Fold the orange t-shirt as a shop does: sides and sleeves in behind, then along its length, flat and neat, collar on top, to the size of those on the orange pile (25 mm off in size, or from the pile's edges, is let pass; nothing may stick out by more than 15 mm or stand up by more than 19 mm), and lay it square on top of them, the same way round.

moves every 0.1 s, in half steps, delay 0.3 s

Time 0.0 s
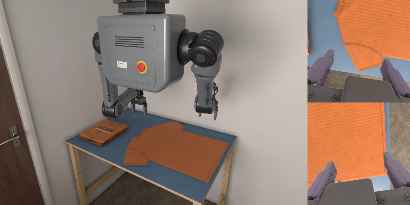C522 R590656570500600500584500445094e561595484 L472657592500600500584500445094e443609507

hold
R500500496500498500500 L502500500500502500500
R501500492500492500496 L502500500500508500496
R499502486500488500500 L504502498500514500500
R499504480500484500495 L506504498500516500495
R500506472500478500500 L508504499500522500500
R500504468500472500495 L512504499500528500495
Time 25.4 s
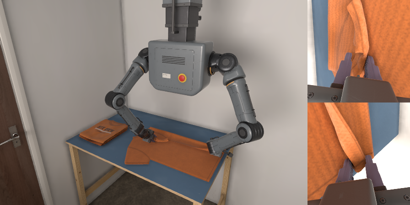C522 R616718559542565564535424555028e611623465 L498718606541565564465576446028e442607534

R495500492 L495498492
R489498485 L491498485
R485498481 L487500481
R486498475 L484498475
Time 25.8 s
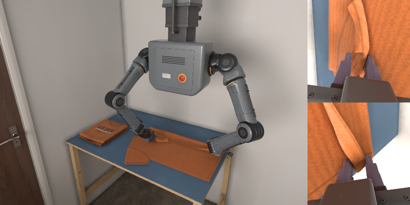C522 R616718559542565564535424555028e611623465 L498718606541565564465576446028e441607533

R484496473500500500503 L480496471
R480496469496500502500 L478496468496500502500e495478484
R478496466492500505500 L476496466492500505503
R476494464487500509500 L476494464485500509500
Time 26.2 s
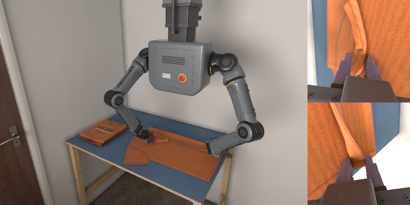C522 R613718555542565564535424555028e610621462 L495717601541565564465576446028e440604531

R476494464483500513500 L477494462481500513500
R476494466481500513500 L476494466481500513500e474470500
R478492466479502513500 L478494466481500513500e438474550
R478492466479502513500 L476492466479500513500e424478581
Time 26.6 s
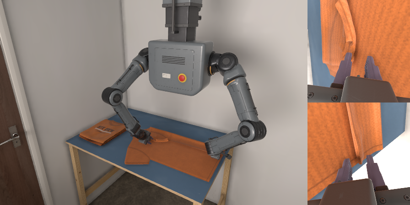C522 R608716547538572558539430560031e612617457 L490716593538572558461569439028e437597528

R478492470479500515503 L472490468479500515500e434478580
R482490469479500515500 L476492466479500515500e451482571
R484488469481500513500 L480490467479500513500e461484563
R482488471481500513500 L478490468479500513503e468484558
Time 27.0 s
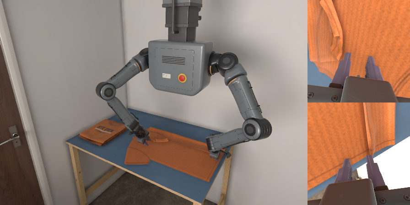C522 R603715539530583546546445570031e615613454 L484714586530584546454555430031e424592542

R480488471479500513500 L478488470479500513500e472484550
R482488471479500513500 L480488473481502515500e479488547
R484488475481500515500 L480488473481502515500e483490545
R486488477481500515500 L484488475479500513500e485490543
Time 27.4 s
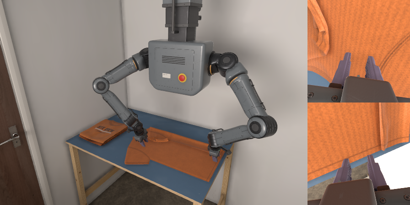C522 R599712532521592532550461577034e618609452 L479712578521593531450538422031e416588555

R486488477479500515500 L486488477479500513500e486492549
R487488479481500513500 L485488479481500513500e488496557
R489488483483500511500 L487488483481500511500e490496557
R489490485485500511500 L489492487483500509500e494498550
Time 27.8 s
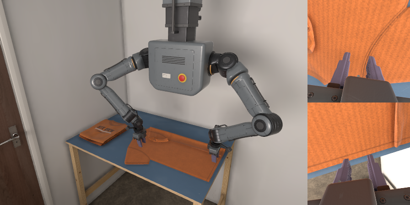C522 R595709527511598517554479582034e622606451 L475709572511598517446520418034e413586565

R493492489487500509503 L491494489487500509500e497500540
R497496492490500505500 L495494492489500507500e500500532
R496496494492500503500 L496496496494500504500e500500526
L498498498496500502500
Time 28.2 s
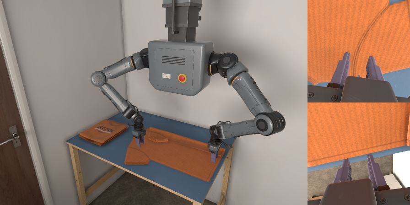C522 R593707523503600505555494584034e622604449 L472707569503600504445505416034e411585576

hold
L502500500500500500500
L500500500
hold
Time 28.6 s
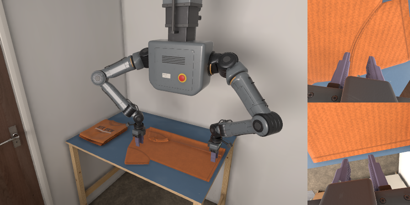C522 R593706522501600500555499584037e619605449 L472706568500600499445499416034e411585579

hold
L507500511e503506518
L516500523e505512538
L525498538e508514553
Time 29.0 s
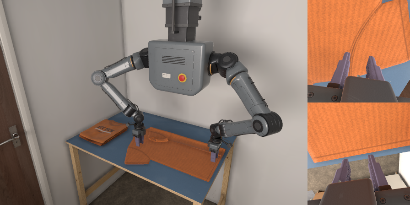C522 R593706522501600500555499584037e619605449 L472706568500600500445500416034e411585579

L531498546e511514549
L540500559
L547500568
L549500568
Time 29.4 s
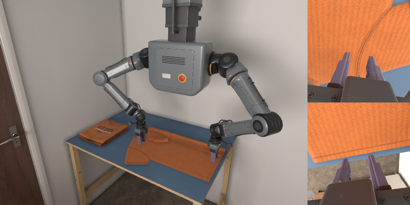C522 R593706522501600500555499584037e619605449 L477706575500600500445500416034e413588589

L545502567
L544504563
L542504559
L540506557
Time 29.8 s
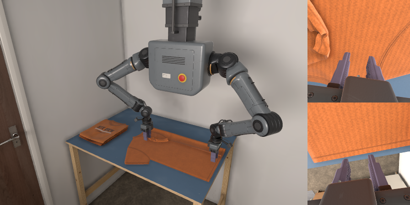C522 R593706522501600500555499584037e619605449 L487706591500600500445500416034e417595592

L538508553
L535512549
L533514546
L529516542
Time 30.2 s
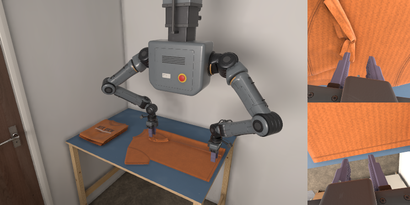C522 R593706522501600500555499584037e619605449 L496707603500600500445500416034e424606592

L525518538
L522520532
L520524525
L517526521
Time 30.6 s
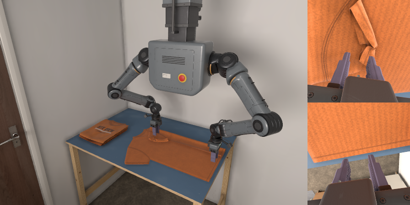C522 R593706522501600500555499584037e619605449 L503711613500600499445500416034e432614593

L511528517
L507528511
L504524506
L502518502
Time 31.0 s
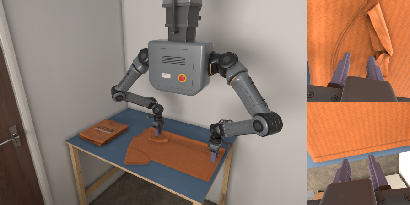C522 R593706522501600500555499584037e619605449 L507717618500600499445499416034e437619595

L500512500
L498506498
L496502494
L493500487
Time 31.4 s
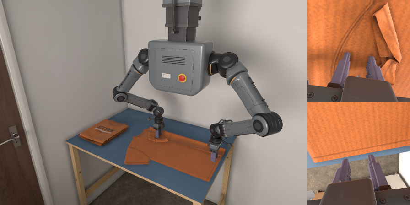C522 R593706522501600500555499584037e619605449 L507721619500600499445500416034e439620596

L491500483
L489500481
L487500479
L486500475
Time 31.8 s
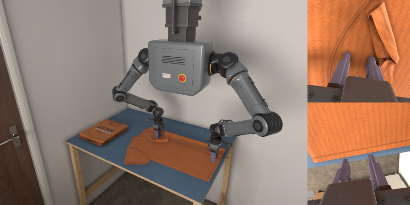C522 R593706522501600500555499584037e619605449 L506721616500600500445500416034e437619595

L486500473
L484500473
L484500473
L486500473
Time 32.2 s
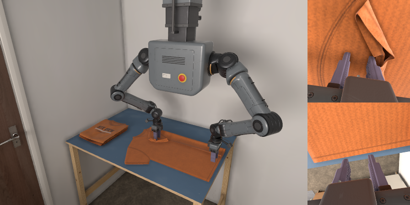C522 R593706522501600500555499584037e619605449 L503721611500600500445500416034e434616594

L486500473
L486500473
L486500473
L484500473
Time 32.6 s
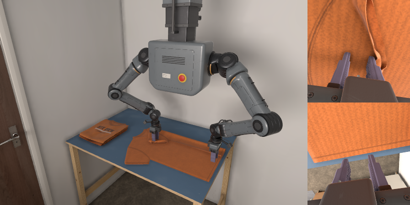C522 R593706522501600500555499584037e619605449 L500721605500600500445500416034e430613592

L484500473
L484500471
L486500473
L486500475
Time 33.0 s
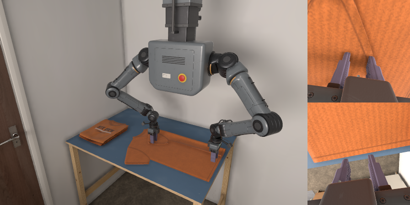C522 R593706522501600500555499584037e619605449 L496721599500600500445500416034e427610592

L484500473
L484500473
L486500473
L488500475
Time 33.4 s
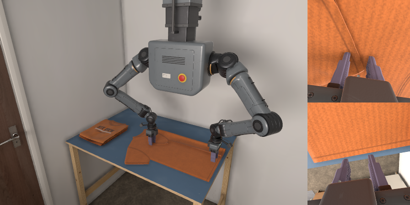C522 R593706522501600500555499584037e619605449 L493721593500600500445500416034e425607591

L488500477
L489500481
L491500483
L493500487
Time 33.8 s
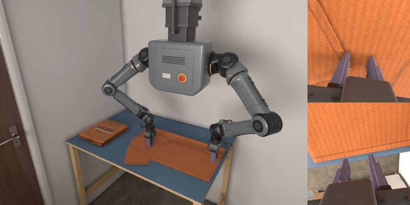C522 R593706522501600500555499584037e619605449 L490721587500600500445500416034e423605590

L495500490
L493496489
L487492487
L479486480
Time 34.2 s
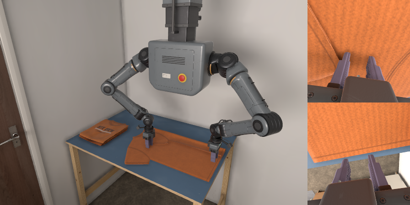C522 R593706522501600500555499584037e619605449 L488721584500600500445500416034e422604590

L476480476
L474472474
L472468474
L470464474
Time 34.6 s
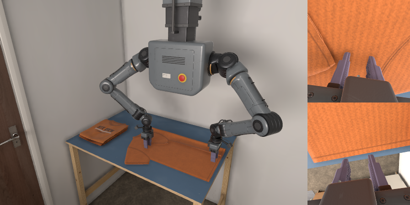C522 R593706522501600500555499584037e619605449 L484718580500600500445500416034e420600590

L468460474
L471464478
L479472484
L489484491
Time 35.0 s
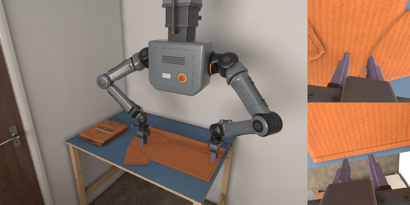C522 R593706522501600500555499584037e619605449 L477710574500600499445500416034e415592593

hold
hold
hold
B495500500
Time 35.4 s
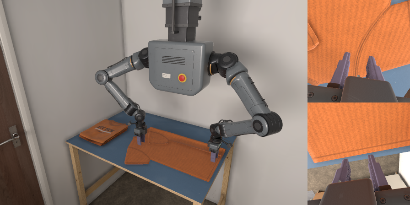C522 R593706522501600500555499584037e619605449 L474706572500600500445500416034e414588595

B483500500
B468500500
B456500500
B451500500
B454500500
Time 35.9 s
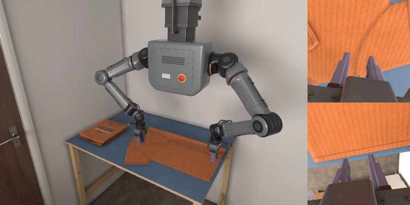C522 R591706519501600500555499584037e615605443 L472706569500600500445500416034e410588589

B465500500
B482500500
hold
hold
